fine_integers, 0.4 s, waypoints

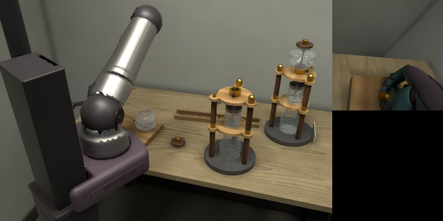R 236 422 47, 0 1 -100, 21 98 1, 14, tips 15 30 124, 24 59 126, 6 60 125, -10 40 63, -21 39 57. Base. Camera -327 -701 848, 56 64 -52, 74 -68 -3
23616,42234,4701,3381,31202,90,1439,1517,3008,12403,2426,5858,12574,585,6037,12505,-1000,4017,6344,-2100,3886,5715,0,0,0

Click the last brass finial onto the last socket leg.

23607,42275,7520,3380,31202,89,21,1612,4230,12109,2209,5155,12358,635,5433,12285,-992,4010,5873,-2000,3986,5415,-21,-27,0
